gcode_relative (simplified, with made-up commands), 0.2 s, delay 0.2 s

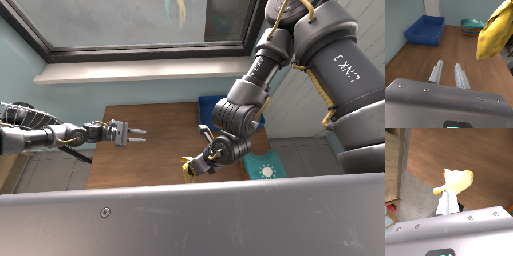R 260 -16 309, 4 44 -90, 58 -74 -34, 3. L 451 215 180, 6 -91 -41, -99 0 -14, 29. Base. Camera 115 -3 855, 48 -3 -88, -6 -100 0

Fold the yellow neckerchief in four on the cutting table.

T1 G91 G1 X3.6 Y-2.1 Z1.3 A0.0 B0.0 C0.0 S0.0
T2 G91 G1 X-2.6 Y1.9 Z-1.7 A0.5 B0.0 C0.0 S29.4
